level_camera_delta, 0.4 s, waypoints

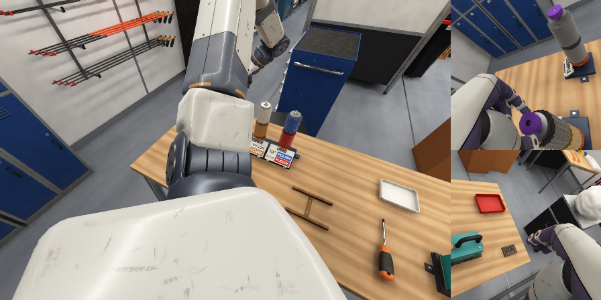R 576 194 -100, 0 100 0, 98 0 19, 96, tips 15 -12 123, 21 106 124, 4 106 125, -13 107 122, -28 104 102. L 58 409 665, 0 100 0, 100 0 -3, 14, tips 16 -27 124, 15 -67 126, 7 -45 63, -10 -42 56, -22 -42 51. Base. Head 79 49. Camera 649, 0 76 65, 100 0 0

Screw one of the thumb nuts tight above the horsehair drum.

R499500501 L500500501500598500486t500491498i501510497m500501500r500500500l501501500 B500500500 E499500
